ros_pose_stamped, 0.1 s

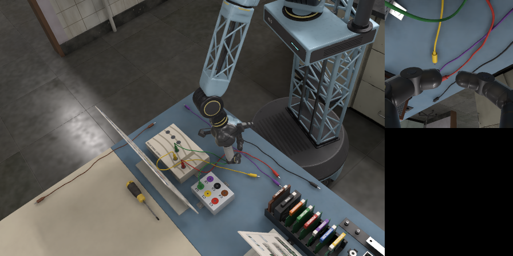R 533 402 97, -28 20 -94, -55 -83 -1, 17, tips 0 -21 158, 30 125 157, 0 19 160, -30 125 157. Base. Camera 817 1086 1157, -12 -63 -77, -93 34 -13
pose: {position: {x: 0.5328, y: 0.4017, z: 0.0970}, orientation: {x: -0.943, y: 0.284, z: 0.165, w: 0.057}}
gripper: {position: 0.0168}
thumb: {thumb_x: 0.0000, thumb_y: -0.0211, thumb_z: 0.1580}
index: {index_x: 0.0303, index_y: 0.1249, index_z: 0.1568}
middle: {middle_x: 0.0000, middle_y: 0.0190, middle_z: 0.1600}
ring: {ring_x: -0.0303, ring_y: 0.1249, ring_z: 0.1568}
base: {forward: 0.0000, left: 0.0000, turn_left: 0.000}

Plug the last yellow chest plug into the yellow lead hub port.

pose: {position: {x: 0.5205, y: 0.4244, z: 0.0781}, orientation: {x: -0.917, y: 0.322, z: 0.230, w: 0.055}}
gripper: {position: 0.0165}
thumb: {thumb_x: 0.0000, thumb_y: -0.0213, thumb_z: 0.1572}
index: {index_x: 0.0303, index_y: 0.1243, index_z: 0.1565}
middle: {middle_x: 0.0000, middle_y: 0.0188, middle_z: 0.1601}
ring: {ring_x: -0.0303, ring_y: 0.1248, ring_z: 0.1570}
